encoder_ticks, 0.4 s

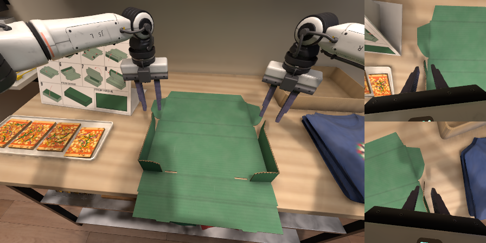R joints 96 35 -93 68 -85 92 60, 575 -253 86, -1 0 -100, -45 -89 0, 40. L joints 99 21 -100 63 -80 88 50, 585 153 88, 1 0 -100, 16 -99 0, 40. Torso joints 335. Base. Head 5 45. Camera 151 7 456, 70 6 -71, 9 -100 0
3136,2443,987,2821,1077,3093,2728,40,3175,2288,913,2761,1142,3048,2614,40,335,0,0,2048,2105,2561

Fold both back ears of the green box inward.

3127,2445,984,2826,1070,3082,2731,40,3164,2289,910,2762,1137,3038,2617,40,334,0,0,2048,2106,2561
